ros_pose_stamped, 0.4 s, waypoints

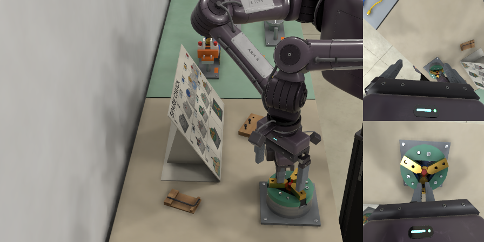R 310 -75 112, 0 0 -100, 59 80 0, 9. L 506 81 367, 0 0 -100, 0 -100 0, 110. Base. Camera 1168 626 1161, -47 -64 -61, -78 63 -5
right_pose: {position: {x: 0.3105, y: -0.0753, z: 0.1121}, orientation: {x: -0.313, y: -0.950, z: 0.001, w: 0.001}}
right_gripper: {position: 0.0086}
left_pose: {position: {x: 0.5059, y: 0.0815, z: 0.3675}, orientation: {x: -1.000, y: 0.000, z: 0.001, w: 0.000}}
left_gripper: {position: 0.1100}
base: {forward: 0.0000, left: 0.0000, turn_left: 0.000}

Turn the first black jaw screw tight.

right_pose: {position: {x: 0.3105, y: -0.0759, z: 0.1115}, orientation: {x: -0.614, y: -0.789, z: 0.001, w: 0.001}}
right_gripper: {position: 0.0000}
left_pose: {position: {x: 0.5058, y: 0.0815, z: 0.3675}, orientation: {x: -1.000, y: 0.000, z: 0.001, w: 0.001}}
base: {forward: 0.0000, left: 0.0001, turn_left: 0.000}
